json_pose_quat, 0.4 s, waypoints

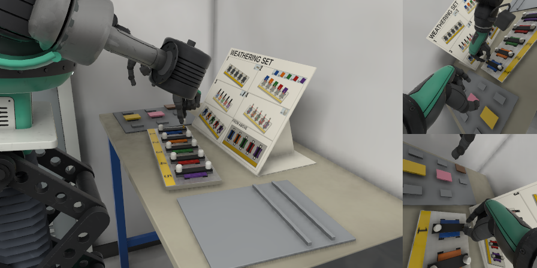R 457 246 58, 1 0 -100, 63 78 0, 4, tips 15 32 124, 16 57 126, 7 45 66, -10 42 58, -22 41 53. L 371 386 155, 0 0 -100, -86 50 0, 35, tips 15 -12 124, 15 -81 126, 7 -43 74, -10 -40 66, -21 -39 60. Base. Camera 65 -768 413, 39 85 -35, 91 -41 0
{"right": {"position": [0.457, 0.246, 0.058], "rotation": [0.003, 0.332, 0.943, 0.000], "gripper": 0.004, "thumb": [0.015, 0.032, 0.124], "index": [0.016, 0.057, 0.126], "middle": [0.007, 0.045, 0.066], "ring": [-0.010, 0.042, 0.058], "little": [-0.022, 0.041, 0.053]}, "left": {"position": [0.371, 0.386, 0.155], "rotation": [0.001, -0.498, 0.867, 0.000], "gripper": 0.035, "thumb": [0.015, -0.012, 0.124], "index": [0.015, -0.081, 0.126], "middle": [0.007, -0.043, 0.074], "ring": [-0.010, -0.040, 0.066], "little": [-0.021, -0.039, 0.060]}, "base": [0.000, 0.000, 0.000]}

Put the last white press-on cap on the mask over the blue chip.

{"right": {"position": [0.457, 0.245, 0.051], "rotation": [-0.001, 0.330, 0.944, 0.000], "gripper": 0.000, "thumb": [0.017, 0.038, 0.123], "index": [0.016, 0.052, 0.124], "little": [-0.021, 0.041, 0.053]}, "left": {"position": [0.370, 0.386, 0.155], "ring": [-0.010, -0.040, 0.065]}}
